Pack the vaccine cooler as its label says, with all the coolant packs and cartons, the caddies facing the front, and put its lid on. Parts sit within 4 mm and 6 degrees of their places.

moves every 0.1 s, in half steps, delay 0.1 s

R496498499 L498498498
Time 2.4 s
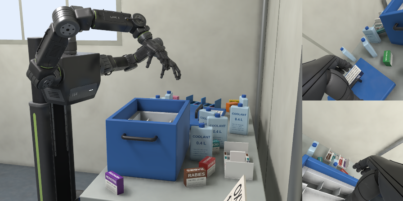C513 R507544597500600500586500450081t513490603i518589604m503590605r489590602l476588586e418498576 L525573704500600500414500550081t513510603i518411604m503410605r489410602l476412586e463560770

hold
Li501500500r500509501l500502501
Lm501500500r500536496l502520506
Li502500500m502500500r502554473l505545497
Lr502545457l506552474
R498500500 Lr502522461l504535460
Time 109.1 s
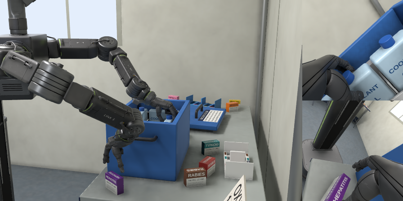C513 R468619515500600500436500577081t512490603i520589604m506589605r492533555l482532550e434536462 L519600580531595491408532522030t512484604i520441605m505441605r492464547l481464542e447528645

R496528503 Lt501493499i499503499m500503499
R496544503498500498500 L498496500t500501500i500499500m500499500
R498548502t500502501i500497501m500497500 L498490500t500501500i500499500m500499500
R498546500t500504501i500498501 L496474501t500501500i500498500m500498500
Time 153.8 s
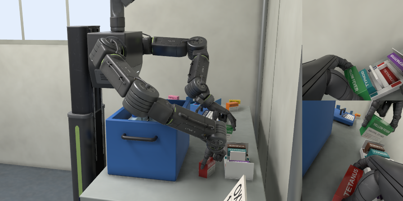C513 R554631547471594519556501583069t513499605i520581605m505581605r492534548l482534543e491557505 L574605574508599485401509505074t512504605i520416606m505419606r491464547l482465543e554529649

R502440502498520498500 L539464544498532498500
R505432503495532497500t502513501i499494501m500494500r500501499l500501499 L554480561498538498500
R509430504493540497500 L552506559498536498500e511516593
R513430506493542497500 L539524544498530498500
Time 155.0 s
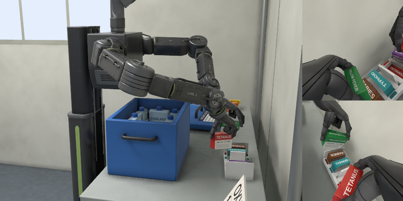C513 R569604550487597521595506531070t514499605i520582605m505581605r492535547l482535543e489540497 L584604585505598481406510532074t512504605i520416606m505419606r491464547l482465543e557529669

R564492515492544501500
R564496516494544501500
R560510515494544501500
R553520512492542501500
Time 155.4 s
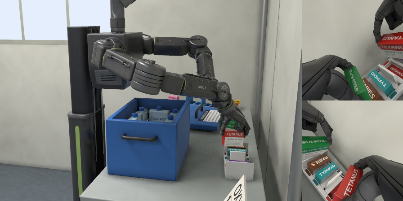C513 R580603552491598520600508505069t513499605i520582605m505581605r491536547l482535543e498539502 L584604585505598481406510532074t512504605i520416606m505419606r491464547l482465543e557529669

R536530509492536501500
R520530507494528501500
R505522505e517510517
Re510500508
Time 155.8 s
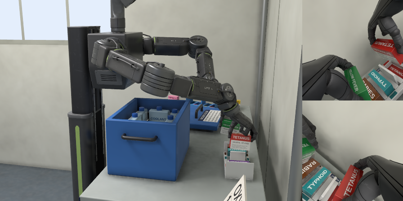C513 R587608554494598518598509485069t513499605i520582605m505581605r491536547l482535543e505542508 L584604585504598481406510532074t512504605i520416606m505419606r491464547l482465543e557529669

R498500502500502500500
R498498500
Rt502512501i500493501 L498498502
hold
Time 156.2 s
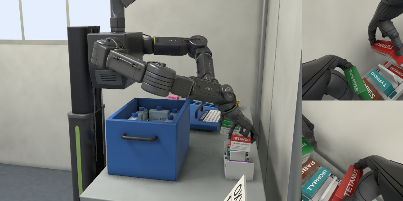C513 R587608554494598518598509483069t513499605i520582605m505581605r491536547l482535543e506542509 L584604585505598481406510532074t512504605i520416606m505419606r491464547l482465543e557529669

hold
R496498503
R497500505
hold
Rt500513501
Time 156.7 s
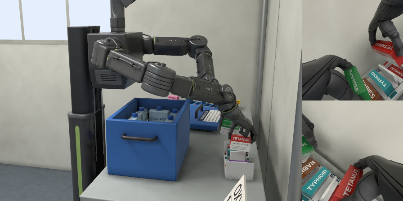C513 R587609554494598518598509483070t514499605i520581605m505581605r491536547l482535543e506542509 L584604585505598481406510532074t512504605i520416606m505419606r491464547l482465543e557528669

hold
hold
R498518498500500502500
R499542496498502502500
R497562494
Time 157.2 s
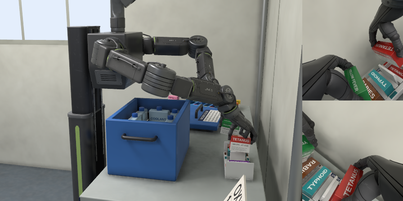C513 R587610554493598518598510483069t514499605i520581605m505581605r491536547l482535543e506543509 L584604585505598481406510532074t512504605i520416606m505419606r491464547l482465543e557528669

R493566495
R491554498500500500500
R492540500
R496524501
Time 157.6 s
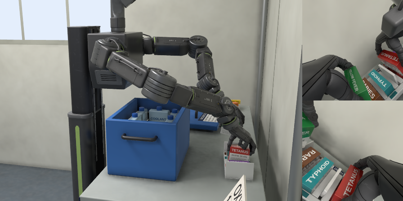C513 R586621553493598518598511482069t514499605i520581605m505581605r491536547l482535543e506548511 L584604585504598481406510532074t512504605i520416606m505419606r491464547l482465543e557528669

R500512502
R505506505
R505502507
R505504507 Lt501492501m499507500
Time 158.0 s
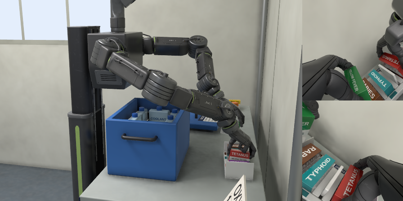C513 R587624553493598518598511482069t514499605i520581605m505581605r491536547l482535543e506550512 L584604585505598481406510532074t512504605i520416606m505419606r491464547l482465543e557528669

R503504506
R500508502504500497500
R498512498507500495500 Lt501491502m500507500
R493516493512500490500 Lt501489502i500505501
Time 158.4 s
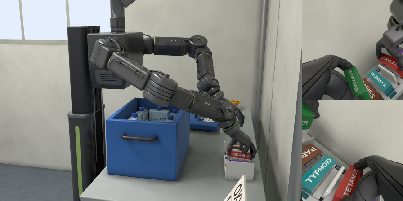C513 R587625554493598519598510483069t513499605i520581605m505581605r491536547l482535543e507551514 L584604585505598481406510532073t513505605i520417606m504420606r491464547l482465543e557528669

R488518490518502486500
R486518488521502484500t499513501
R485516486521502484500 Lt499490501m500507500
R488510490516500487500
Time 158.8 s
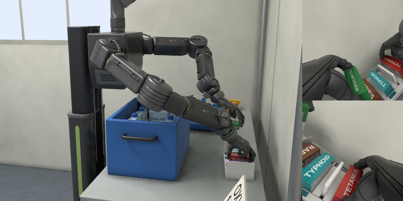C513 R586629552501596529598504483069t513499605i520581605m505581605r491536547l482535543e503554511 L584604585504598481406510532073t513504605i520417606m505420606r491464547l482465543e557528669

hold
hold
hold
hold
Rt501513501
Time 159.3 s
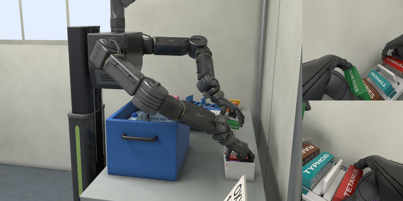C513 R585630551505594534599501483069t513499605i520581605m505581605r491536547l482535543e499556509 L584604585505598481406510532073t513505605i520417606m505421606r491464547l482465543e557528669

Rt501510501i500495501m500495500
Rt500503500i500498500m500498500
R498496502t500499500i500501500m500501500
Rt500499500i500501500m500501500
R498492502t500498500i500502500m500502500
R498474502t500498500i500502500m500503500e505480495
R496452501500502500500m500502500 L498494502
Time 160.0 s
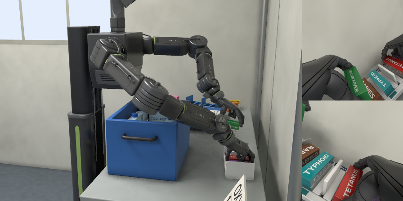C513 R585629551505594534599501483074t512496604i520584605m506583605r491536547l482535543e499555509 L584604585505598481406510532073t513505605i520417606m505421606r491464547l482465543e557528669

R493422493500508500500t500494499i500505499m500506500r500500501l500500501 L496478499500494498500
R485404483500516500500r500499503l500499503 L488460492500486498500
R467406455500526500500l501498506 L471450473500478498500e497476464
R448426428500530500500r500498506 L453456456500472498500e494482438
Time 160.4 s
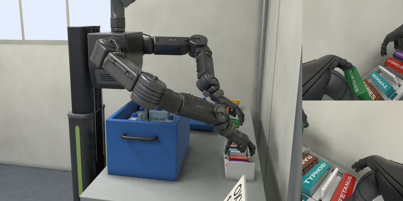C513 R585618550507594534598501479081t512491604i520588604m506588605r491536548l481534544e497551505 L584601585506598481405511529073t512505605i520417606m505421606r491464547l482465543e557527668

R436458408500534500500t500499500r500500503l500500502e424470453 L443488446500468498500
R433490405500532500500r500500503l500500502 L445524447500468498500
R447520424500528500500r500500502 L460544463500472498500
R465538452498522500500 L478550482500480498500
